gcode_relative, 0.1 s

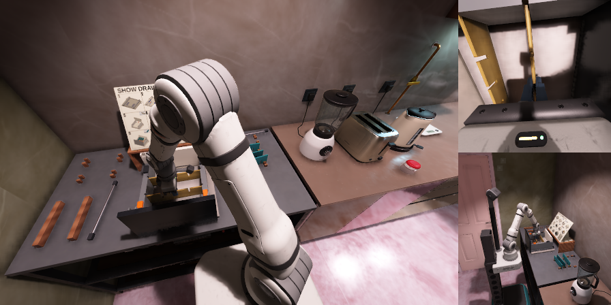R 423 278 109, 2 1 -100, -100 0 -2, 5. Base. Camera 2 133 739, 68 -15 -71, -21 -98 0

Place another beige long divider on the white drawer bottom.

G91 G1 X0.0 Y-0.2 Z1.3 A0.0 B0.0 C0.0 S0.1
